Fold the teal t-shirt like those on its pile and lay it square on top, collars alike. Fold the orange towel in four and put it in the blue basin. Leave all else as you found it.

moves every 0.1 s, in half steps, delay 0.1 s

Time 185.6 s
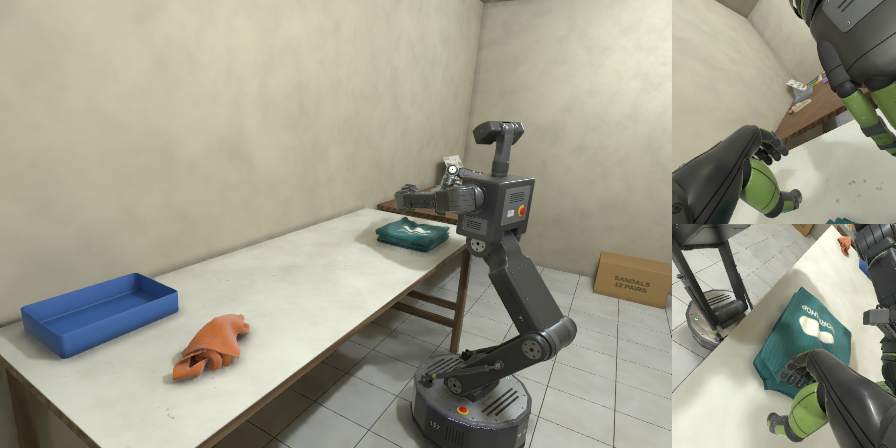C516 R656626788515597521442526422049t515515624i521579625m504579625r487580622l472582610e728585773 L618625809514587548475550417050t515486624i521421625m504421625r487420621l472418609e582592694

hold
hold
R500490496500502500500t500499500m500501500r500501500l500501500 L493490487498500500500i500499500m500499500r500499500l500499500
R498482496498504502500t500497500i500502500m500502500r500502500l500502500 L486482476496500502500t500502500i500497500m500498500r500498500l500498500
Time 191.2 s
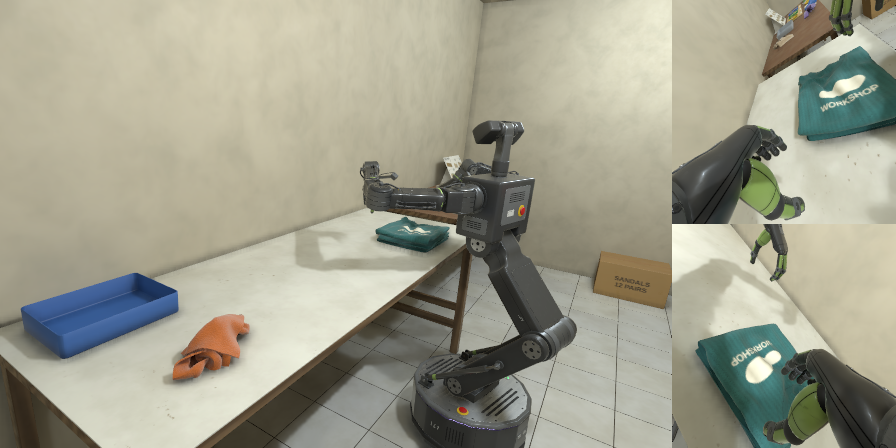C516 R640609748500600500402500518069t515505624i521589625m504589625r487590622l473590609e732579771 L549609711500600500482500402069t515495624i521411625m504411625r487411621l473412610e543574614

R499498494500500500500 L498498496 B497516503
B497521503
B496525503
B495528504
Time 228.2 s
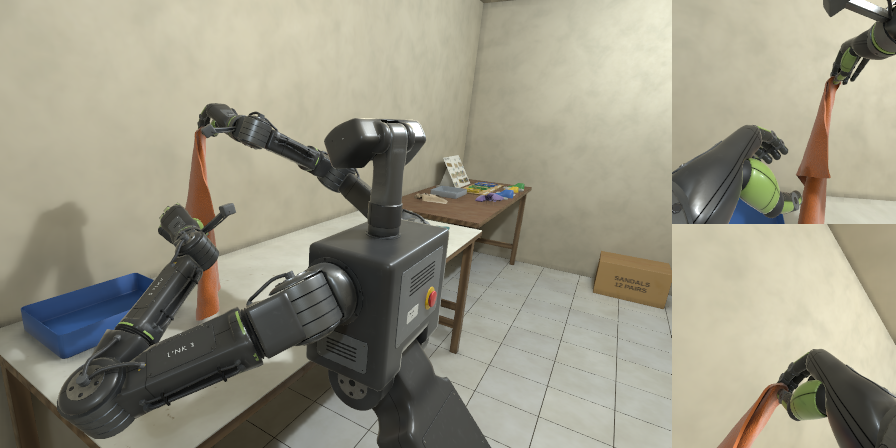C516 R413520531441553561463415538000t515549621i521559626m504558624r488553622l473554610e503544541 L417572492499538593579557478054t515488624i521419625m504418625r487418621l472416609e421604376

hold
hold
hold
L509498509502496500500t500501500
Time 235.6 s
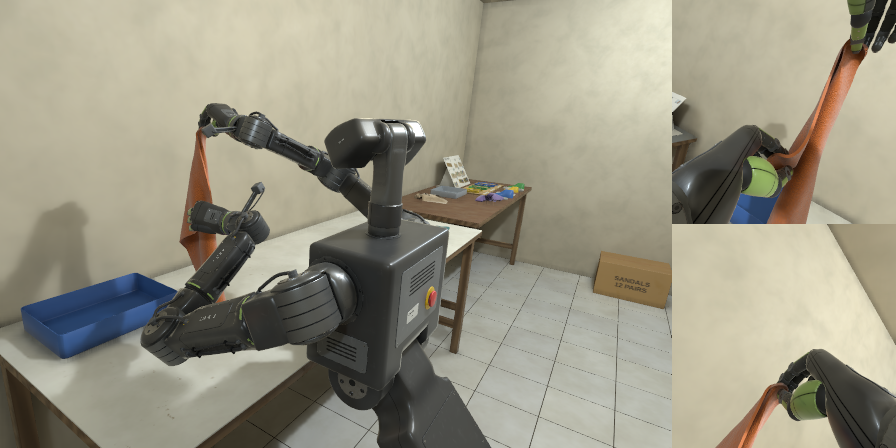C516 R413519532441553561463415538000t515549621i521559626m504558624r488553622l473554610e503544541 L416574520467538587590539517000t517453622i522440626m504444623r487446622l472444609e426609427

Lm500504498r500501500
Lt501476487m500505498l500501500
Li491518493
Ll500501500
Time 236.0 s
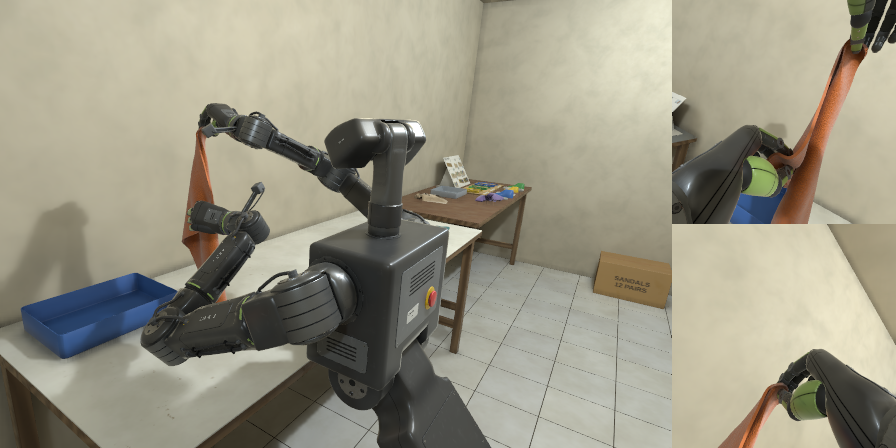C516 R413519532441553561463415538000t515549621i521559626m504558624r488553622l473554610e503544541 L416574520467538587590539517000t518452621i529444625m504443624r487447622l473445609e426609427

Li493519492
Li497521491r500501500
Lt505477487m501506497
Li494520491
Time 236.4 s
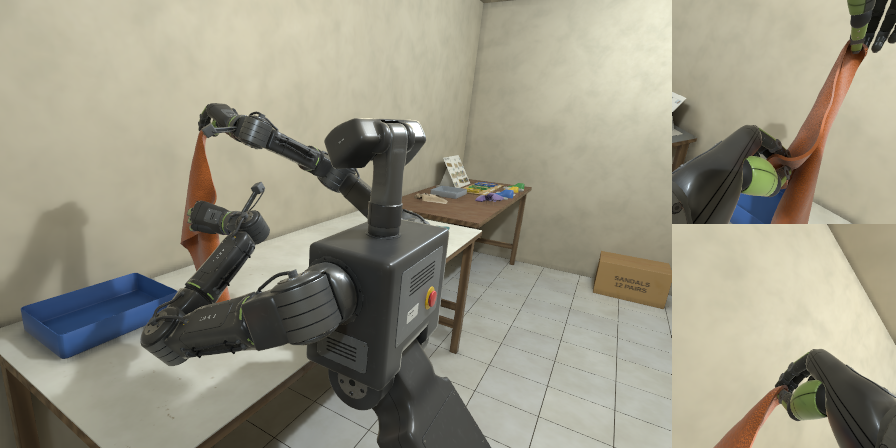C516 R413519532441553561463415538000t515549621i521559626m504558624r488553622l473554610e503544541 L416574520467538587590539517000t516452621i526443626m504442624r487448622l473446609e426609427

Li491516493
hold
L500498498
L497496494500504504500i493517492
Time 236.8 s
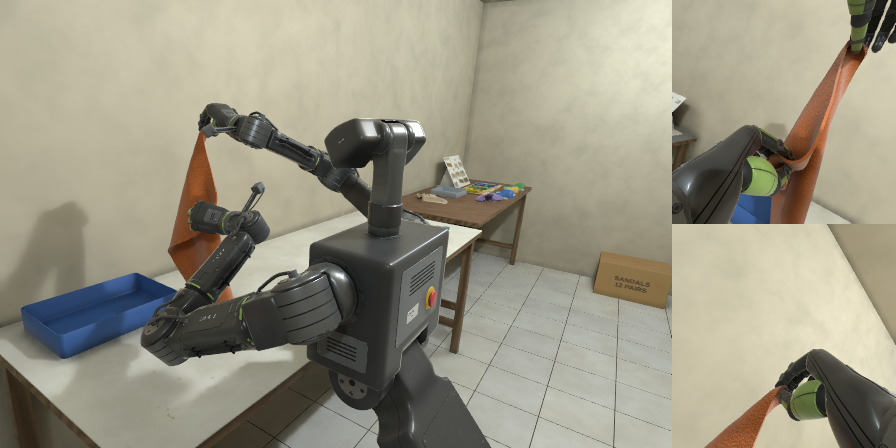C516 R413519532441553561463415538000t515549621i521559626m504558624r488553622l473554610e503544541 L416574520467538587590539517000t515451621i527445626m504442624r488448622l473446609e426609427

L493492489497506506500
R504500498500498500500 L490490483495508508500
R504500498498496500500 L486486480495512511500i497519491
R506500499498496500500 L485484476494514515500t506478488
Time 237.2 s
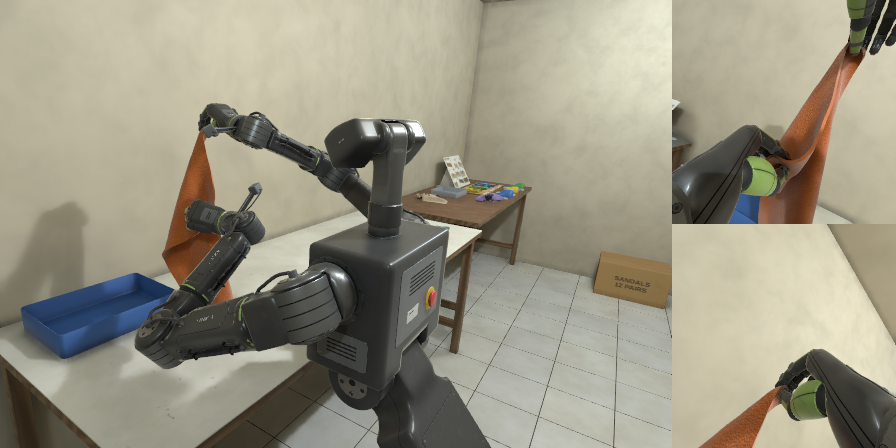C516 R413520532441553561463415538000t515549621i521559626m504558624r488553622l473554610e504544541 L415574518469538587589543513000t513450621i522444626m503442624r488448622l473446609e424609423

R506500499500496500500 L483482474492516515500
R508502499500494500500 L483480472492516515500e477478439
R508502497498494500500 L483478472492516515500
R510502497498496498500 L485478472492516515500
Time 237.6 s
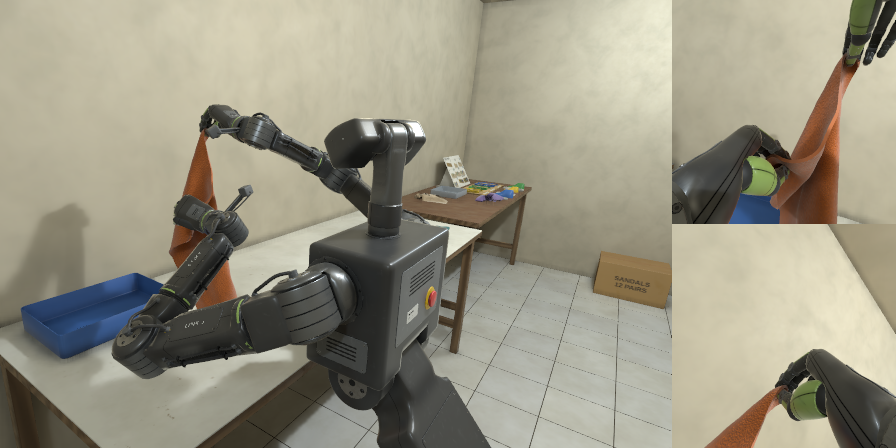C516 R414521532439554558461416537000t515549621i521559626m504558624r488553622l473554610e506545544 L410570513475540588584554499000t513450621i522444626m503441624r488448622l473446609e418604408

R510504497500496498500 L487478472492516517500
R510504497500494500500 L487478472492516517500
R510504499498494500500 L487476474492516515500
R512504499498496500500 L487474474492516515500
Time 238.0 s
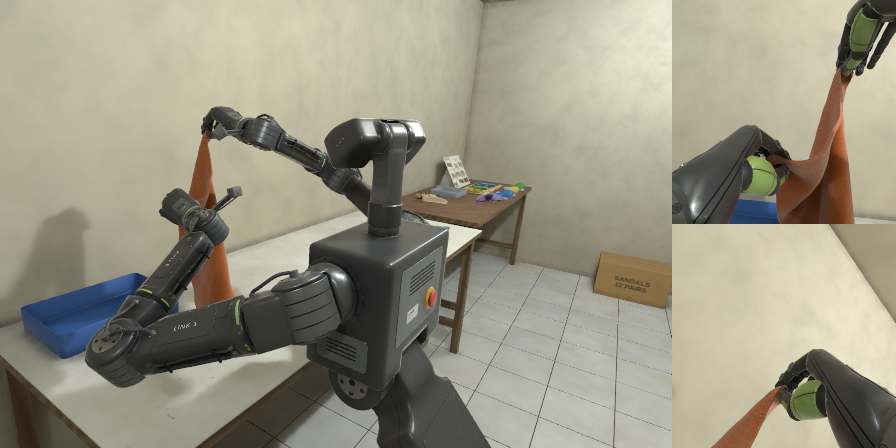C516 R415522531437555556459416536000t515549621i521559626m504558624r488553622l473554610e507546545 L407566508480542588577563487000t513450621i522444626m503441624r488448622l473446609e416601399

R512504497500496500500 L489474473492516515500
R512506497500494498500 L489474473492516515500
R514506498498494498500 L491472473492514515500
R514506498498490500500 L493472473492510517500e499458454
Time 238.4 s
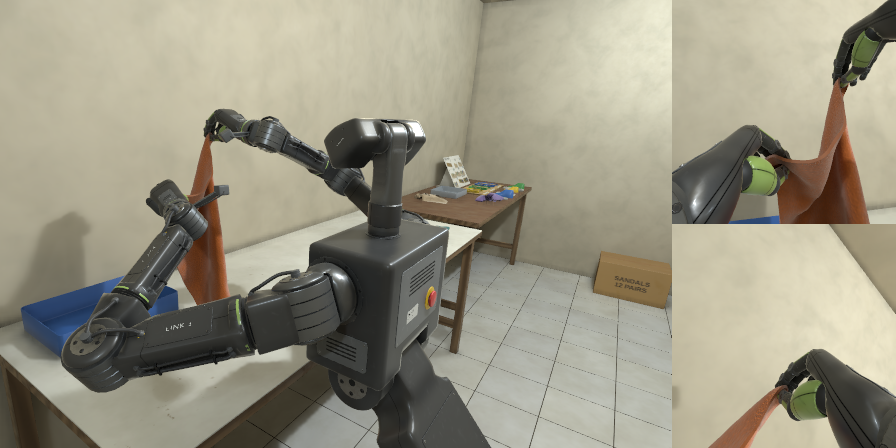C516 R417523531436556553457417535000t515549621i521559626m504558624r488553622l473554610e509547548 L404561502486546588567570475000t512450621i522444626m503441624r488448622l473446609e415594387

R516506498500486500500 L493470471490508517500e501456458
R521506496500484500500 L496466467490504517500e504458464
R523508494498484500500 L498462466490502517500
R525510493498484500500 L500460462490502517500
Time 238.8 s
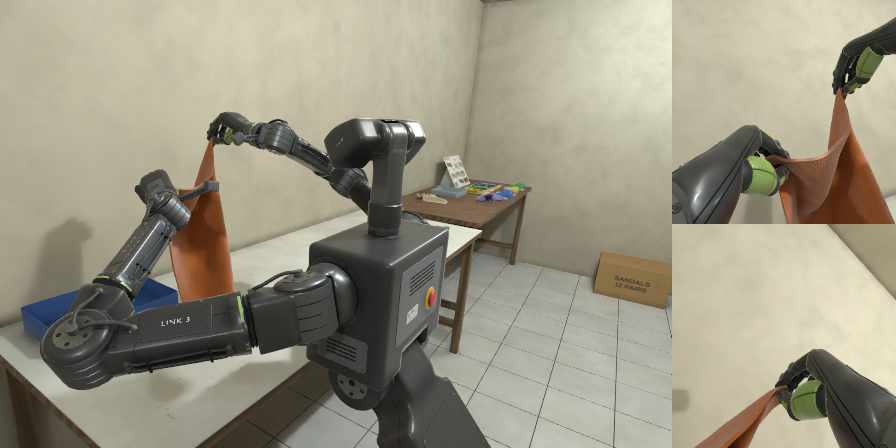C516 R420525530431556546453417531000t515549621i521558626m504558624r488553622l473554610e513550552 L402555495485550586556575466000t512450621i522444626m503441624r488448622l473446609e415585378

R525512491500484498500 L502462462490502517500
R527510489500482498500 L506460462490504519500
R530510487500482500500 L508462463488504517500
R532512487500484500500 L512464463488502517500
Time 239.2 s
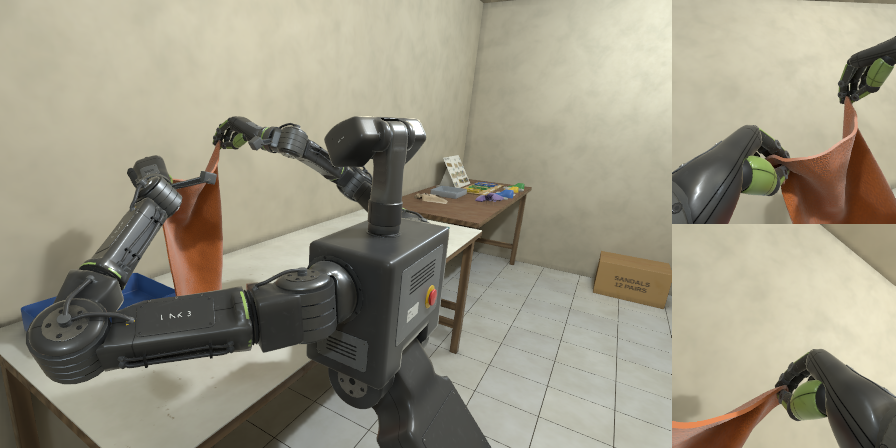C516 R425528527427557537449418525000t515549621i521558626m504558624r488553622l473554610e519553556 L402547487480553582545579459000t512450620i522444626m503441624r488448622l473446609e417577370

R532510487498484500500 L516468468490502517500
R532508487498484500500e534512516 L521474474490500515500
R532510485500484498500e535508514 L525478477493498513500
R534508482500486498500 L529482477495496511500
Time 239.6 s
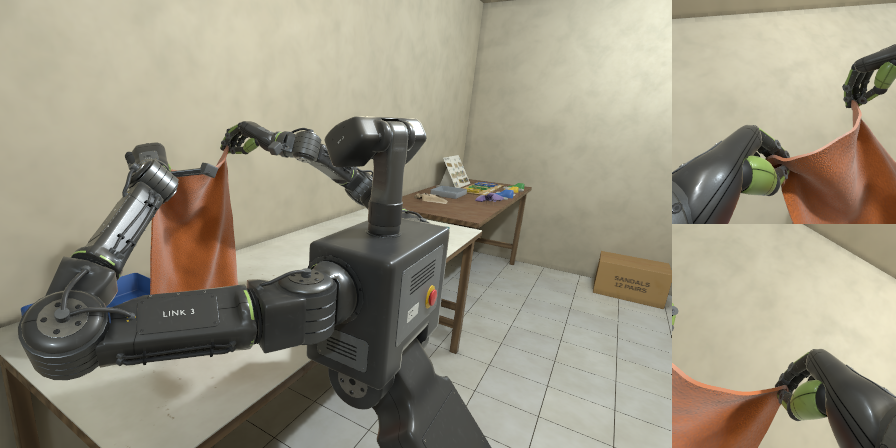C516 R431531524423557527446418519000t515549621i521558626m504558624r488553622l473554610e526557560 L404541480474557578535581452000t512450620i522444626m503441624r488448622l473446609e420572364

R536506480500486500500 L531482475497494508500
R537508478500486500500 L533486475497494506500
R539506476500488500500 L535486476497494506500
R541506474500488500500 L537486476497494508500
